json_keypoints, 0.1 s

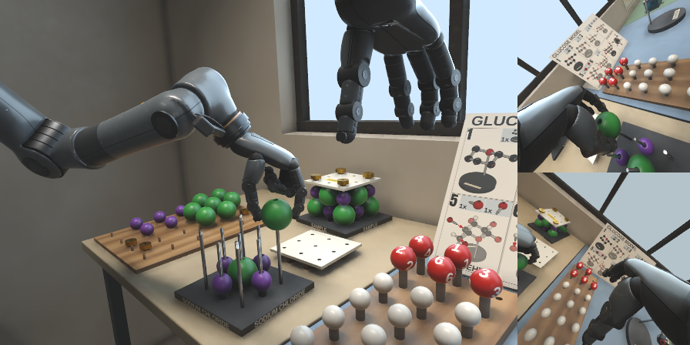R 502 -340 293, 0 0 -100, 100 0 0, 96, tips 17 -13 122, 29 106 123, 6 107 125, -18 107 121. L 532 -114 144, 0 0 -100, -86 52 0, 28, tips 17 -15 123, 26 -75 125, 6 -45 63, -14 -43 56. Base. Camera 174 -570 329, 57 80 -20, 80 -59 -8
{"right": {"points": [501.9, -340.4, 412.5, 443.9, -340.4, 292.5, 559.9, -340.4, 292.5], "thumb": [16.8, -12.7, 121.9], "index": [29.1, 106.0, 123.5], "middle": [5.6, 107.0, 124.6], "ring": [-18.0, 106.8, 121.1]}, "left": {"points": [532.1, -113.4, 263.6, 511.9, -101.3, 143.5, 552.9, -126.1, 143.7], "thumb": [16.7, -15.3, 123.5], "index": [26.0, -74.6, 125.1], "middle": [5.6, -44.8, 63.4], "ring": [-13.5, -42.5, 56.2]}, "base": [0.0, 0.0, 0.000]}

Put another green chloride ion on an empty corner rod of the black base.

{"left": {"points": [532.2, -113.4, 247.5, 518.5, -105.3, 127.4, 546.7, -122.4, 127.5], "thumb": [19.7, -32.2, 120.6], "index": [25.0, -59.2, 121.8], "ring": [-13.4, -42.1, 56.5]}, "base": [0.1, 0.0, 0.000]}
